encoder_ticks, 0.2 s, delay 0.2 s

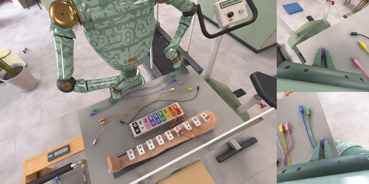R joints 35 32 -100 106 76 -127 50, 188 -221 17, -5 -50 -87, -100 10 0, 11. L joints -17 57 -55 108 -8 -85 -28, 201 407 16, 53 47 -71, 66 -75 0, 11. Torso joints 471. Base. Camera 716 -163 825, -52 15 -84, 40 91 -9
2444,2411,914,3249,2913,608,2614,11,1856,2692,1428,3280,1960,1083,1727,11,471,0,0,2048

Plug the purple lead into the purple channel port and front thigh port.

2461,2463,931,3371,2922,586,2694,0,1804,2765,1492,3425,2051,1043,1786,0,471,0,0,2048
